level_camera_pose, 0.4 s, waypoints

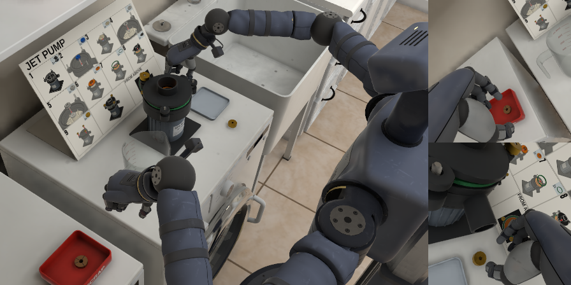R -5 980 1103, 0 100 0, -98 0 -21, 19, tips 15 23 124, 15 71 125, 6 43 74, -10 41 65, -21 39 59. L -82 843 551, 0 100 0, 87 0 -49, 25, tips 14 -19 125, 15 -74 125, 7 -43 74, -10 -40 66, -22 -39 60. Base. Camera 1059, 8 75 66, 99 -11 0
R499745526500600500402500479019t500500500i500500500m500500500r500500500l500500500 L479711388500600500587500451025t500500500i500500500m500500500r500500500l500500500 B500500500

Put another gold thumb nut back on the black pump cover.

R499752526500600500404500473019 L479711388500600500587500451026
